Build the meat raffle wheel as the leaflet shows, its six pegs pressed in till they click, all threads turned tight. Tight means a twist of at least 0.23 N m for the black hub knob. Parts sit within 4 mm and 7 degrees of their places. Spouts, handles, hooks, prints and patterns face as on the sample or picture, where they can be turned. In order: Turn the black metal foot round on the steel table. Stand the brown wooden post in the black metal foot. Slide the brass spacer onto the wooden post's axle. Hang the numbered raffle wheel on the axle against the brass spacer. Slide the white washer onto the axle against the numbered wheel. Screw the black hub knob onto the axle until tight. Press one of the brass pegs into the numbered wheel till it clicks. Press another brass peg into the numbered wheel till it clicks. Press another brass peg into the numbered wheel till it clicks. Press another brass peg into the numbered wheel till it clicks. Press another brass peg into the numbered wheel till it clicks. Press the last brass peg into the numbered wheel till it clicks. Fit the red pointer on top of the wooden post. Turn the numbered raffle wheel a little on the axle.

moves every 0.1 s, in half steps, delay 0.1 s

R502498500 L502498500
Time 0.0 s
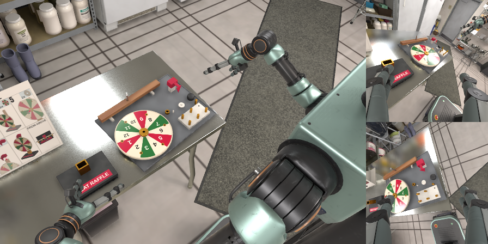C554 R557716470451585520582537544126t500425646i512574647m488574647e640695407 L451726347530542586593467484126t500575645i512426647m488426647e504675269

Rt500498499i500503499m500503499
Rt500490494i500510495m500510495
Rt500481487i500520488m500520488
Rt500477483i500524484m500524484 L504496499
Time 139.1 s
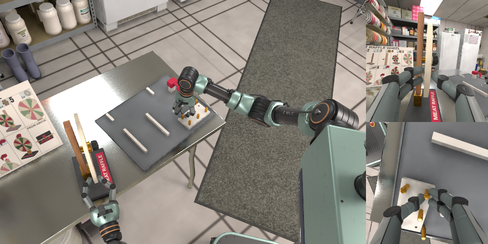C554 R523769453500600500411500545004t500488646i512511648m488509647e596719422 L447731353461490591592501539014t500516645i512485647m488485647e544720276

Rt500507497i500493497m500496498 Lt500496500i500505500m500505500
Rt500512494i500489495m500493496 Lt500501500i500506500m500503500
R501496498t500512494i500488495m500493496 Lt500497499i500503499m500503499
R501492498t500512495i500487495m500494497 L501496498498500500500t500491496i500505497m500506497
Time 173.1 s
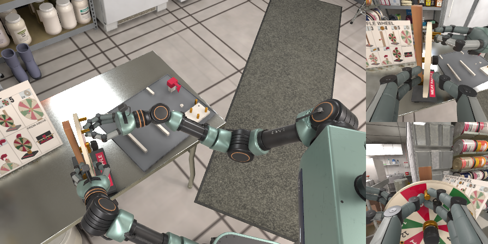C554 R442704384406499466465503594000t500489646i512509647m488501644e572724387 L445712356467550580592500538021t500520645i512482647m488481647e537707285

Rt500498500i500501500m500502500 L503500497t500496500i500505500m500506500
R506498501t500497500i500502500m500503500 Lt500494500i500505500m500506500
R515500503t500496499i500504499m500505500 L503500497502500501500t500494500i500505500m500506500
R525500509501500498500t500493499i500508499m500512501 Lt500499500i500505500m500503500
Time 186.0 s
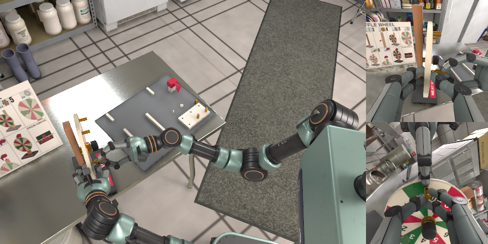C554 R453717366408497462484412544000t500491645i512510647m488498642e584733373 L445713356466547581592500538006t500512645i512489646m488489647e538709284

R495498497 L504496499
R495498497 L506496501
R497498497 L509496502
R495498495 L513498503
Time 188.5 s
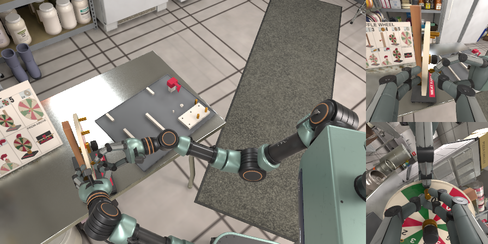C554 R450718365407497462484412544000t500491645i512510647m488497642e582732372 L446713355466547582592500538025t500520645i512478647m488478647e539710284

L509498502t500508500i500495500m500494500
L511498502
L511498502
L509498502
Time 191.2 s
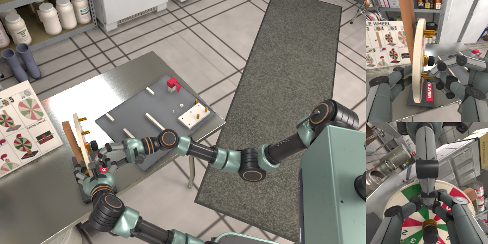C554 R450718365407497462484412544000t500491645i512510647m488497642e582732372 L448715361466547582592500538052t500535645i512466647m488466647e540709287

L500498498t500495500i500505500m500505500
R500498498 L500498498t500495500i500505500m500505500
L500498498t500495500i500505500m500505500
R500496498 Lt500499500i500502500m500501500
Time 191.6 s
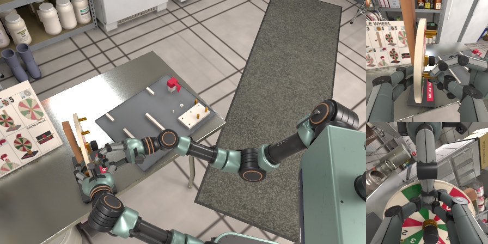C554 R450718365407497462484412544000t500491645i512510647m488496641e582732372 L447715361466547582592500538041t500529646i512471647m488471647e539709287

R500496498 Lt500492498i500506499m500505499
R500496498 Lt500481494i500514496m500514496
R497496497 L504498501t500471488i500523492m500523492
R495496497 L506498501t500470486i500526490m500525491
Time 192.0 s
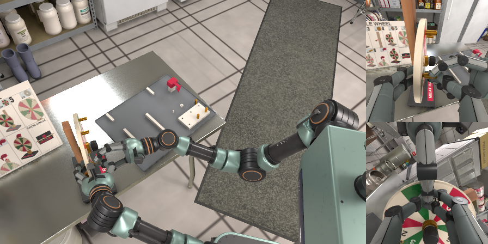C554 R450718365408497462484412544000t500491645i512510647m488496641e581731372 L447715361466547582592500538037t500526645i512472647m488472647e539709287

R495494495 L508498500t500470487i500527491m500526491
R495494497 Li500526491m500525492
R495494497 L510498500
Li500527490m500526491
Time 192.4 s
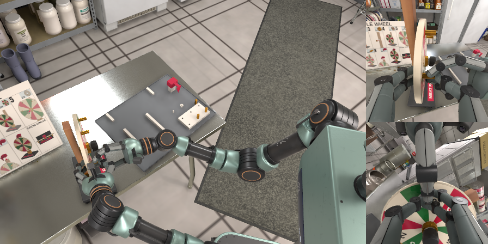C554 R449717364408498462484412544000t500491645i512510647m488496641e581731372 L447715361466547581592501539032t500522644i512473647m488473646e539709287

R500496498 Li500528490
Lt500475488m500527490
R502498500
R504498501 L508500500
R504498501 L506500499
R504498501 L501498498
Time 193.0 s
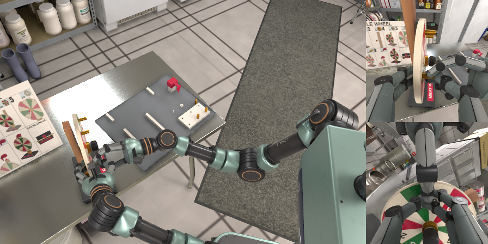C554 R449718364408497462484412544000t500491645i512510647m488496641e581731372 L447716361466547581592501539031t500522644i512473647m488474646e540709287

Lt500474488m500526491
L501498496t500473488
Li500526490
hold
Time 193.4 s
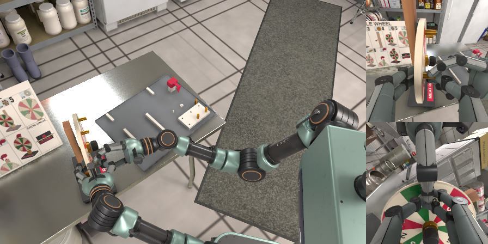C554 R449718365408497462484412544000t500491645i512510647m488496641e581731372 L447716361466547581592500538031t500523644i512474646m488475646e539709287

Lm500524492
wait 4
Rt500522488i500472485m500491495 Lt500481493i500517495m500516495
Rt500517492i500476488m500495498 L506496499t500495499i500504499m500504499
Rt500513494i500479490m500498499 L505496497t500501500i500499500m500499500
Rt500511495i500481491m500500499 L507496494502500500500t500502500i500498500m500498500
Rt500509496i500483492m500501500 L506494490t500503500i500497500m500498500
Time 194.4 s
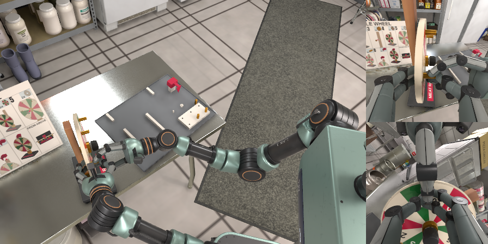C554 R449718365407497462484412544000t500491645i512510647m488497642e581731372 L447716361466547581592500538034t500525645i512473647m488474646e539709287

Rt500508497i500484493 L507492486504500499500i500498500
Rt500507497m500501501 L506490482i500499500m500499500
Ri500485494m500502501 L504492481503502497500
Rt500507497i500486494 L498492484t500501500
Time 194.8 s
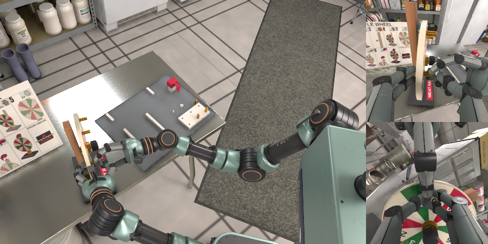C554 R449718365407497462484412544000t500490645i512510647m488498643e581731372 L448714358466546582592499538039t500528645i512471647m488472646e540711286

L495492487t500502500
Rt500506498 L496496491502500500500m500499500
Ri500487495 L496498493
Rm500501501
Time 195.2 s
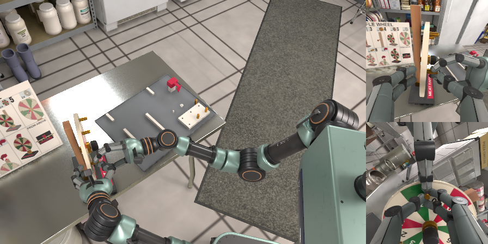C554 R449718365407497462484412544000t500490646i512510647m488500643e581731372 L447714356468545583593497538041t500529645i512471647m488471646e538710284

hold
Li500499500
hold
R501498498498500500500 Lt500497500i500504500m500504500
R500494500496500499500 L502496500498500500500t500490500i500511500m500511500
R500490502491500496500 L500496500t500498500i500503500m500502500
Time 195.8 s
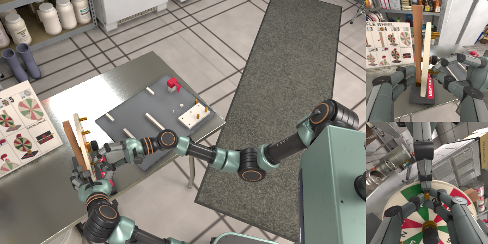C554 R449718365407497462485412544000t500489646i512510647m488501644e581731372 L446714355468545583593497538041t500529645i512471647m488471646e538710283

R499484506484500493500 L500494502496500501500t500499500i500502500m500502500
R498482509477500491500 L499494502494500501500t500496500i500504500m500504500
R495476514470500486500 L499490502494500499500t500496500m500505500
R496474517466500485500 L498492500494500499500t500496500m500505500
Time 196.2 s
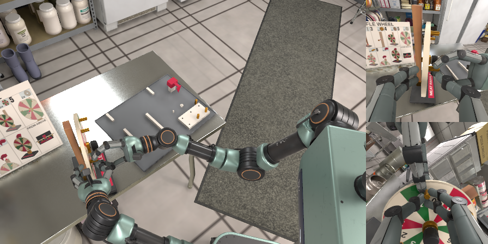C554 R449716366407497462482416551000t500489646i512510647m488501644e580731373 L446713356467546582593498538032t500525645i512476647m488476646e537709284

R494474520466500485500 L500494500t500499500m500501500
R492476520466500485500 L500496500496500501500t500495499i500504499m500503499
R492478520466500485500 Lt500499500i500501500m500501500
R493480522463500484500 Lt500497499i500503499m500503499
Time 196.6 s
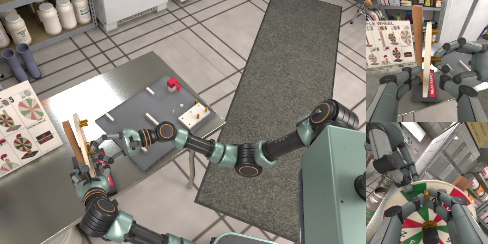C554 R447711370407497463473435571000t500489646i512510647m488501644e578729376 L445712356467550580593500538022t500520645i512481647m488481646e536707285

R491482525463500484500 Lt500501501i500499501m500500501
R491484523464500486500
R489484525464500486500
R490486527465500484500 Li500499500
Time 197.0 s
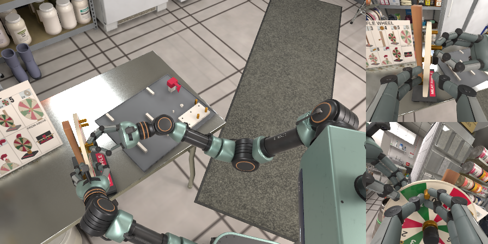C554 R445707375407498463468458585000t500489646i512510647m488501644e576727380 L445712356467550580593500538020t500519645i512482647m488482647e536707285

R490490527465500484500
R492492527466500485500
R491494525468500487500
R492494520473500488500
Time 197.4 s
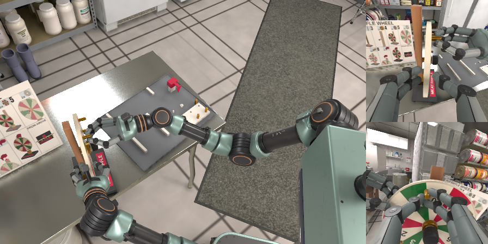C554 R443705380407498464464484592000t500489646i512510647m488501644e573725384 L445712356467550580593500538021t500520646i512481647m488482647e536707285

R493496514479502491500
R497498507486500495500
R500498502493500497500
hold
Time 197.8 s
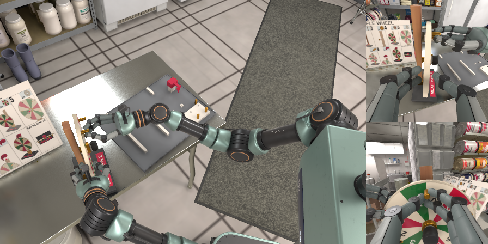C554 R442704384407499464464501593000t500489646i512510647m488501644e572723387 L445712356467550580593500538021t500520646i512481647m488482647e536707285

hold
hold
Rt500504499i500494498 Lt500495500i500506500m500506500
R504498499t500501500i500499500
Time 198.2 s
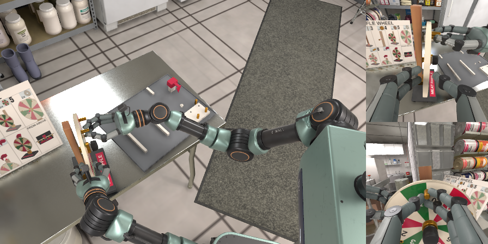C554 R441704384407499464464502593000t500489646i512510647m488501644e572723387 L445712356467550580593500538021t500520646i512481647m488482647e536707285

R506498499t500498500i500501500m500502500 Lt500495500i500506500m500506500
R508498500t500497499i500502499m500503500 Lt500495500i500506500m500506500
R515498503t500496499i500503499m500505500 Lt500495500i500506500m500506500
R525500509502500500500t500492500i500507499m500512501 L501500498t500500499i500506499m500502499
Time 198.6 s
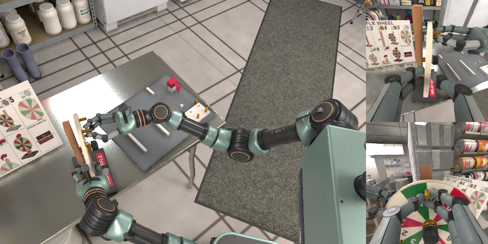C554 R442704385407499464464502593003t500487646i512512647m488502644e572724387 L445712356467550580593500538009t500515646i512488647m488488648e536707285

R539504518505498495500t500493500i500509499m500514502 L501500498502500500500t500496498i500503498m500504498
R550510529508496490500i500507499m500512502 Lt500490496i500506497m500507497
R561520539513494485500i500503500m500508502 Lt500485494i500508496m500510496
R568526546518492479500 Lt500485494i500509496m500511496
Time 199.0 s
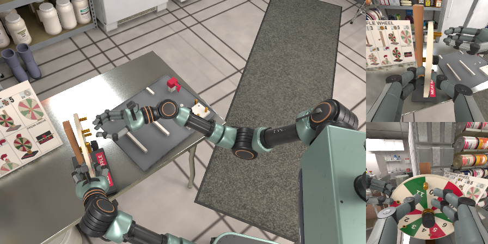C554 R450707389407505463463501593021t500480646i512520646m488516646e578726391 L445713356468549581593499538008t500514646i512489647m488489647e536707285

R571530549521490475500i500499501 Li500510496m500511495
R571532549520490473500i500499500
R570536551520490473500m500501500
R569536549521490475500
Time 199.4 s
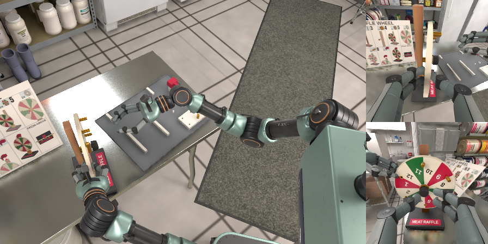C554 R465714399413526459457495590023t500479646i512520647m488519647e587727404 L445713356468550581593499538007t500513646i512489647m488489647e536707284

R569534549522490472500
R571534549522490472500
R569534549522490472500
R569536549520490473500
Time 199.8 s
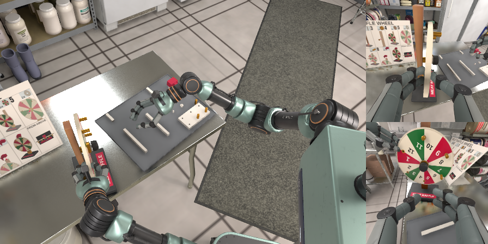C554 R479722409423549459449491586023t500479646i512520646m488519647e596723416 L445712356468550581593499538007t500513646i512489647m488489647e536707284

R569534549520490473500
R569534549522490472500
R569536547522488472500
R569536547522490472500
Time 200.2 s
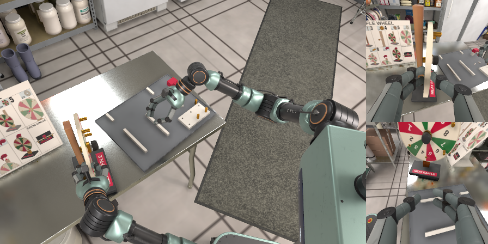C554 R494731420437568463441490580023t500479646i512520646m488519647e603718426 L445712356468550581593499538007t500513646i512489647m488489647e536707284

R569536547522490472500
R569536549522490472500
R569536549522490472500
R569536549522490472500
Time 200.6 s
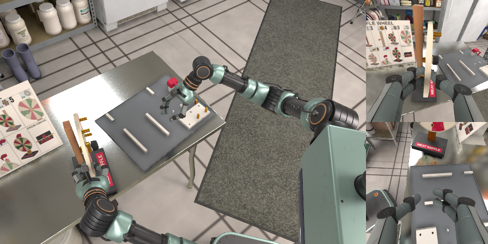C554 R506738429452582469435490575023t500479646i512520646m488519647e609713431 L445712356468550581593499538007t500513646i512489647m488489647e536707284

R569536547522490472500
R569536547522490472500
R569536549522490472500
R569536547521490475500
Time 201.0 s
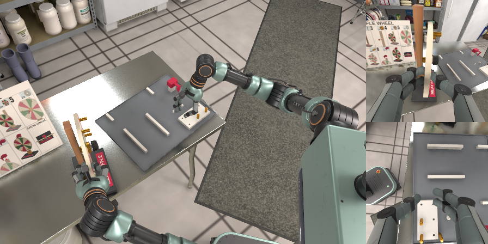C554 R522747441474595482427493568023t500479646i512520646m488519647e613710435 L445712356468550581593499538007t500513646i512489647m488489647e536707284

R566536546521490475500
R566538544521492475500
R556542538519492477500
R544546529514494482500
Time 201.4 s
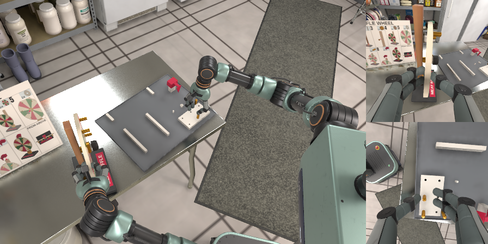C554 R536755451492600494422498563023t500479646i512520646m488519647e617709436 L445712356468550581593499538007t500513646i512489647m488489647e536707284

R528548516509496488500
R516546507
R506538501
R504528499502500500500
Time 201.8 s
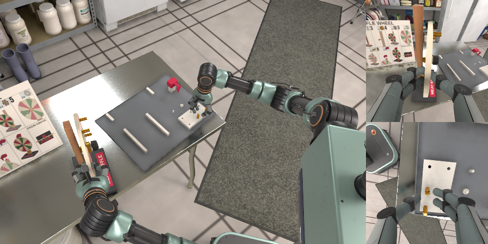C554 R541766455500600499420500560023t500479646i512520646m488519647e618712433 L445713356468550581593499538007t500513646i512489647m488489647e536707284

R501516498
R501508498
hold
hold
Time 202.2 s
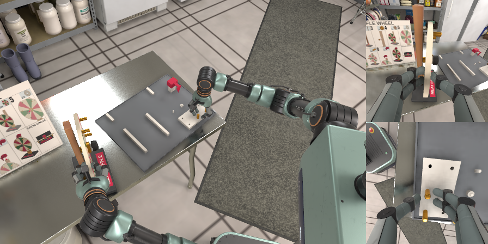C554 R541769455500600500420500560023t500479646i512520646m488519647e618715431 L445712356467550581593499538007t500513646i512489647m488489647e536707284

hold
Rt500505500i500495500m500495500
R500496498
Rt500505500i500495500m500495500
Rt500505500i500495500m500494500
Rt500505500i500495500m500494500
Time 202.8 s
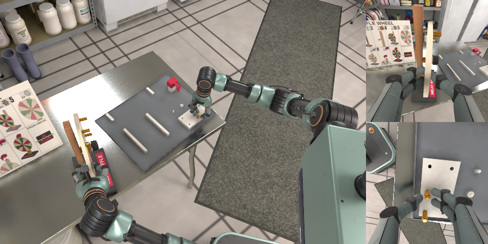C554 R541769455500600500420500560014t500484646i512515647m488515647e617715431 L445712356467550581593499538007t500513646i512489647m488489647e536707284

Rt500505500i500495500m500494500
Rt500505500i500495500m500494500
Rt500500499i500500499m500494500
Rt500505498i500496498m500497498
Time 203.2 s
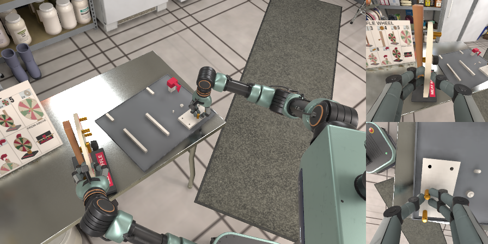C554 R541769455500600500420500560004t500488646i512512647m488508647e617715431 L445712356467550581593499538007t500513646i512489647m488489647e536707284

Rt500509496i500492497m500495497
Rt500513494i500489496m500493496
R501494498i500488495m500495497
R501488498i500487495m500496498
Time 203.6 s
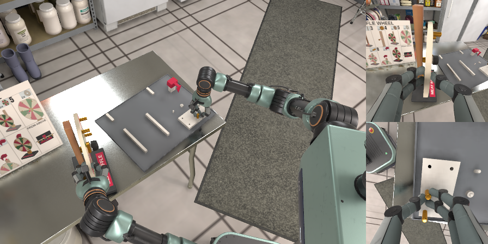C554 R541769455500600500420500560000t500491645i512512647m488502644e617715431 L445712356468550581593499538007t500513646i512489647m488489647e536707284

R501480498t500509496i500486495
R501470496500498502500
R496460491501498504500
R485454481498498511500
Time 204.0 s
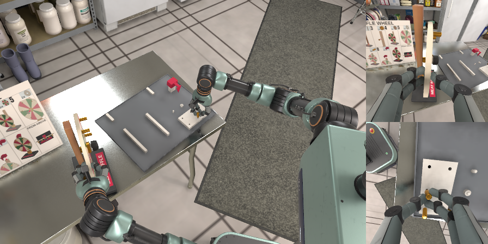C554 R541766455500600500420500560000t500492644i512512647m488501644e618713432 L445712356468550581593499538007t500513646i512489647m488489647e536707284

R474454467498496517500
R460460454496494526500
R450466444495492530500
R446470439496490534500
